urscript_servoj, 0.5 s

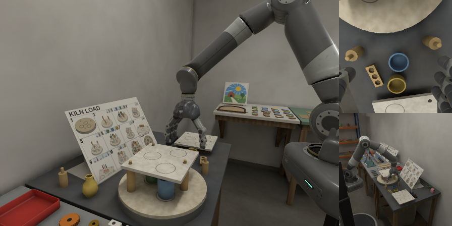R joints 56 25 33 112 -33 55 0, 495 -232 125, 1 0 -100, 89 -46 1, 137, tips 0 -81 176, 30 79 178, 0 79 178, -30 80 178. Torso joints 767. Base. Camera 462 558 441, 13 -96 -24, -99 -14 2
servoj([0.9769, 0.4403, 0.5782, 1.9580, -0.5758, 0.9662, -0.0062])
rq_move(25)
set_thumb([0.000, -0.081, 0.176])
set_index([0.030, 0.079, 0.178])
set_middle([0.000, 0.079, 0.178])
set_ring([-0.030, 0.080, 0.178])
set_torso([0.767])
set_base([0.000, 0.000, 0.0000])

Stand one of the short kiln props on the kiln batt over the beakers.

servoj([0.9817, 0.4351, 0.5801, 1.9634, -0.5717, 0.9633, -0.0093])
rq_move(23)
set_middle([0.000, 0.080, 0.178])
set_base([0.094, 0.000, -0.0001])
